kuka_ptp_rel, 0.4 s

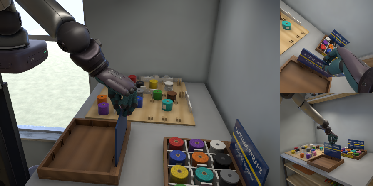R joints 68 50 37 93 -2 16 -43, 532 -314 154, 0 3 -100, 100 -7 0, 1, tips 15 38 124, 24 54 125, 6 54 126, -10 42 59, -21 40 54. Torso joints 790. Base. Camera 576 -857 455, 1 91 -41, 100 0 2

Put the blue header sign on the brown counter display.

PTP_REL {A1 -1.52, A2 -0.68, A3 -1.45, A4 1.19, A5 -0.42, A6 -2.18, A7 0.63}
GRIP(0.0)
